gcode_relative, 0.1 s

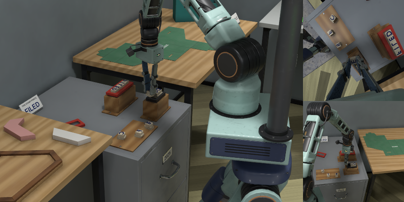R 356 -410 843, -1 -1 -100, 80 -59 0, 21. Base. Camera 40 1317 1694, 16 -87 -46, -98 -18 0

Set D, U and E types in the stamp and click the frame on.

G91 G1 X-1.5 Y-4.2 Z0.8 A0.0 B0.0 C5.2 S16.2
